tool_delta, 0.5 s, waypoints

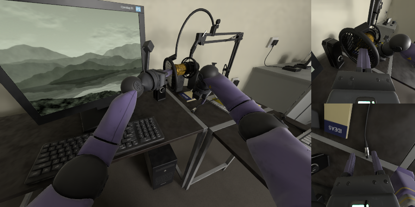R 218 286 454, 15 89 44, 70 22 -68, 40. L 51 131 406, 66 -1 75, 75 0 -66, 0. Camera 367, 0 57 82, 100 0 0

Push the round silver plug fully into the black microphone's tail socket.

R494502510489494491500 L500500501500500500501
